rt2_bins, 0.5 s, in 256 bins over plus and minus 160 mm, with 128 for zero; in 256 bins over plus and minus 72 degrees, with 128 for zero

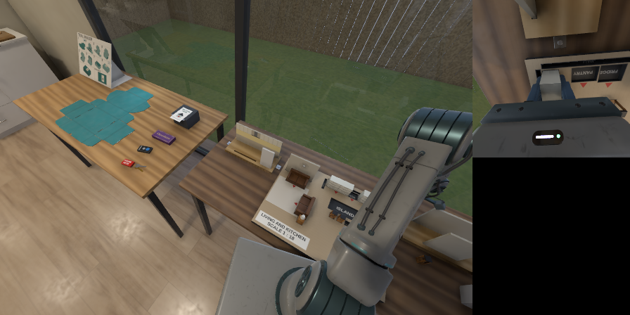R 493 -324 36, 0 0 -100, -97 26 0, 32. Base. Camera -4 173 777, 60 19 -78, 30 -95 0

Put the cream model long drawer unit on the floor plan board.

0 128 128 128 128 128 128 147 128 128 128
